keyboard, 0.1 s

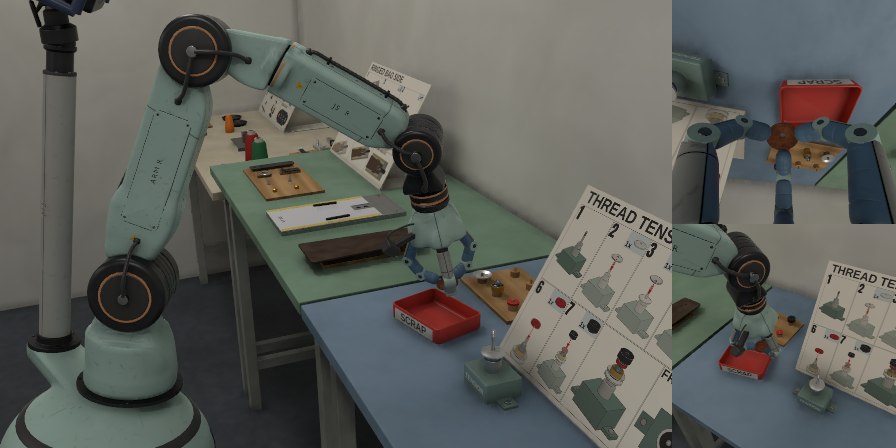R 156 555 1138, 19 97 12, -4 -11 99, 29, tips 0 -24 133, 18 11 133, -19 10 133. Base. Camera 661, -2 36 93, 100 5 0

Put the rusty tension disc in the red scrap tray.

> a4 f8 w14 i1 l1 x15
